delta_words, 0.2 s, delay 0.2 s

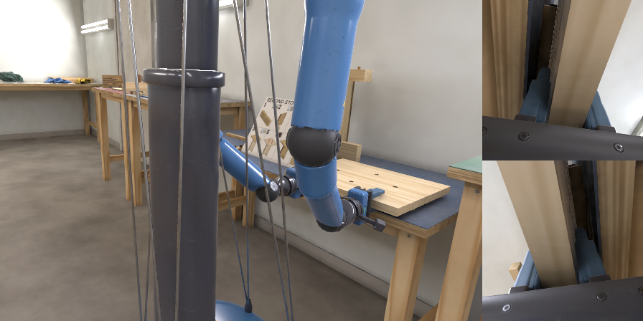R 422 354 963, 78 -4 62, 3 100 3, 30. L 271 353 1150, 78 -3 62, -2 -100 -2, 30. Base. Camera 1089, 1 26 97, 100 -4 0

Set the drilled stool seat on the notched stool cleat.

R up 44 tipaway 4 tipright 5 close 30 L left 1 up 46 tipaway 4 tipright 5 close 30 B500500500
